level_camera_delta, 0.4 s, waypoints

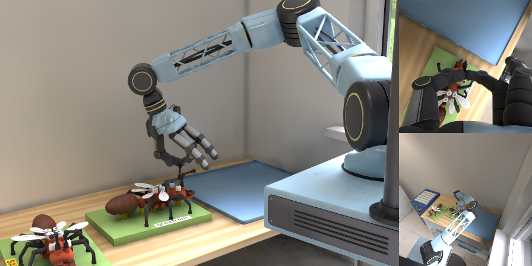R -58 436 1450, 37 92 7, 82 -29 -50, 0, tips 0 -13 158, 30 96 176, 0 8 161, -30 95 176. Camera 1361, 0 23 97, 100 2 0

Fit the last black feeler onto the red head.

R499503501499500500500t500515489i500500500m500475481r500500500
